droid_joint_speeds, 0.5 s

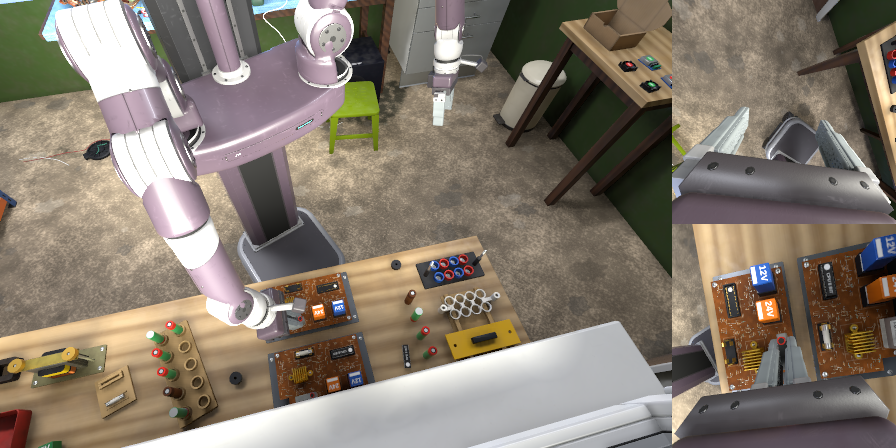R joints 10 33 76 48 55 29 51, 450 -167 69, 15 38 -91, 93 -37 0, 11. L joints 77 21 49 92 48 24 88, 203 505 172, 30 -4 -95, 47 -86 18, 94. Torso joints 799. Base. Camera 678 -199 852, -43 29 -86, 57 82 -1

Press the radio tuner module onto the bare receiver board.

[0.02, -0.03, 0.07, -0.01, 0.05, -0.01, -0.08, 1.00, 0.00, 0.00, 0.00, 0.00, 0.00, 0.00, 0.00, 0.00, 0.000, 0.000, 0.000, 0.000]
